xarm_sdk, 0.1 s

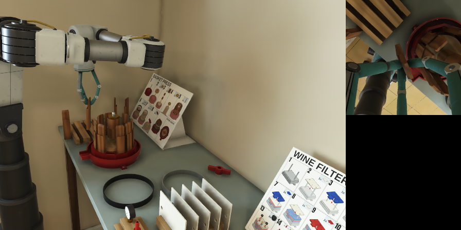R 348 8 226, 4 -4 -100, -5 -100 3, 4, tips 0 -7 198, 10 8 200, -6 0 197. Base. Camera -320 -1073 674, 70 61 -37, 67 -74 6
arm.set_servo_cartesian([348.1, 7.5, 226.4, 178.0, -2.3, -2.8])
arm.set_gripper_position(20)
arm.move_thumb(0.0, -7.2, 197.6)
arm.move_index(9.9, 7.5, 199.8)
arm.move_middle(-5.8, -0.1, 197.3)
base.move(0.0, 0.0, 0.0)

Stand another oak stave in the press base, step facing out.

arm.set_servo_cartesian([321.4, -46.4, 215.6, 177.8, -2.6, -14.8])
arm.set_gripper_position(0)
arm.move_thumb(0.0, 1.1, 194.4)
arm.move_index(-5.0, -4.5, 192.8)
arm.move_middle(7.2, -3.1, 192.3)
